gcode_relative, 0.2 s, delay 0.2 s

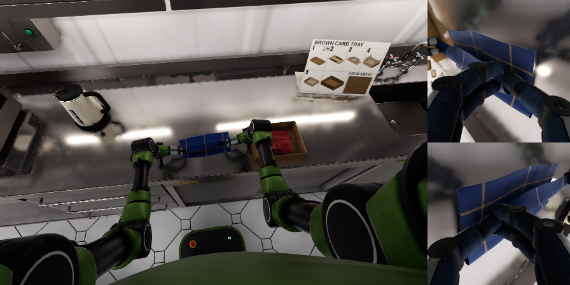R 559 -155 48, 16 72 -67, -21 69 69, 0, tips 0 -6 146, 12 2 147, -12 3 147. L 547 91 47, 16 -76 -63, 27 64 -71, 0, tips 0 10 146, 12 -4 148, -12 -5 148. Base. Camera 99 -10 928, 48 -7 -88, -15 -99 0

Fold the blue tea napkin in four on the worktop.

T1 G91 G1 X-1.1 Y-1.0 Z0.8 A1.4 B2.0 C-1.6 S0.0
T2 G91 G1 X-1.0 Y1.3 Z2.1 A-1.5 B2.8 C1.7 S0.0
